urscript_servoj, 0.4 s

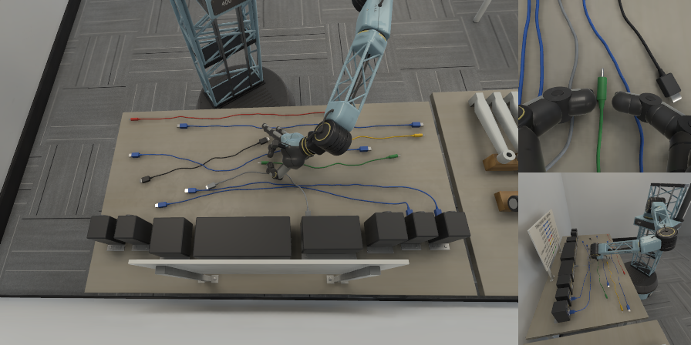R joints -43 100 -73 96 57 68 172, 606 -183 28, -44 -51 -74, -81 57 9, 15, tips 0 -21 158, 30 119 162, 0 18 160, -30 125 157. Torso joints 569. Base. Camera 992 -383 976, -36 14 -92, 53 85 -7
servoj([-0.7463, 1.7392, -1.2765, 1.6748, 0.9965, 1.1931, 2.9967])
rq_move(230)
set_thumb([0.000, -0.021, 0.158])
set_index([0.030, 0.119, 0.162])
set_middle([0.000, 0.018, 0.160])
set_ring([-0.030, 0.125, 0.157])
set_torso([0.569])
set_base([0.000, 0.000, 0.0000])

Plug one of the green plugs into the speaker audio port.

servoj([-0.7436, 1.7628, -1.2605, 1.6674, 1.0186, 1.1759, 2.9982])
rq_move(229)
set_index([0.030, 0.124, 0.156])
set_base([0.000, 0.000, -0.0004])
